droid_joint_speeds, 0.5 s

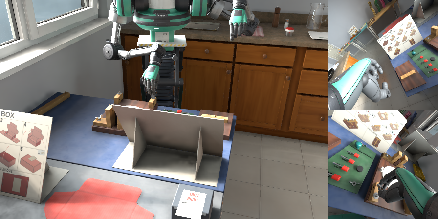R joints 6 17 -53 119 -23 -98 73, 336 -40 865, 0 1 -100, 92 -39 0, 7, tips 14 34 125, 24 56 126, 5 57 125, -10 43 56, -22 42 51. L joints 10 62 19 128 70 -93 16, 398 332 1159, 0 0 -100, -98 21 0, 15, tips 18 -26 107, 17 -68 108, 6 -43 74, -10 -40 66, -21 -40 59. Torso joints 353. Base. Camera 1833 27 1542, -89 -1 -46, -1 100 0

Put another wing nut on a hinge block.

[-0.07, 0.02, -0.03, 0.01, -0.07, -0.01, 0.08, 1.00, 0.000, 0.000, 0.000, 0.000, 0.000, 0.000, 0.000, 0.000, 0.000, 0.000, 0.000, 0.000, 0.000, 0.000, 0.000, 0.00, 0.00, 0.01, 0.00, 0.00, 0.00, 0.00, 0.84, 0.000, 0.000, 0.000, 0.000, 0.000, 0.000, 0.000, 0.000, 0.000, 0.000, 0.000, 0.000, 0.000, 0.000, 0.000, 0.000, 0.000, 0.000, 0.000]
